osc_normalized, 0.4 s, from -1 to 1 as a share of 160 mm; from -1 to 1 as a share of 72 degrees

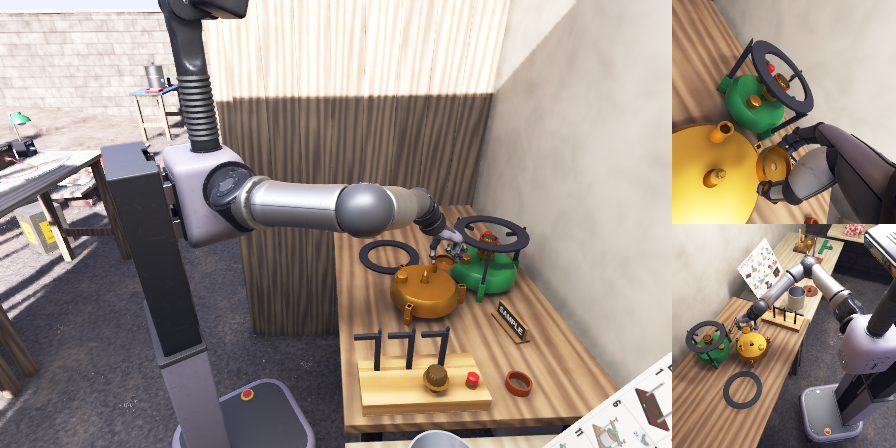R 529 -303 162, 0 0 -100, 94 -34 0, 45, tips 13 11 105, 20 68 105, 5 69 105, -9 36 47. Base. Camera -122 -831 697, 46 75 -48, 85 -53 -1

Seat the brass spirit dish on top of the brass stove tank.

[-0.061, 0.142, -0.172, 0.000, 0.000, 0.033, 0.25, 0.000, 0.000, 0.000, 0.000, 0.000, 0.000, 0.000, 0.000, 0.000, 0.000, 0.000, 0.000, 0.000, 0.000, 0.000]
